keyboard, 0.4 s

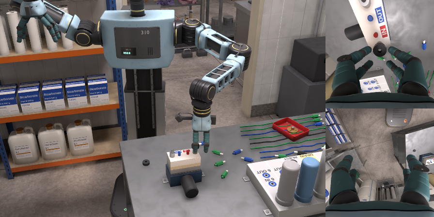R -458 418 1253, 0 100 0, 100 0 -3, 112, tips 19 -66 131, 19 66 131, -19 66 131, -19 -66 131. L 121 761 1047, 0 100 0, 8 0 100, 34, tips 19 25 131, 19 -25 131, -19 -24 131, -19 24 131. Base. Camera 908, -1 50 87, 100 2 0

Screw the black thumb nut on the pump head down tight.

L> a8 w14 q50 x1
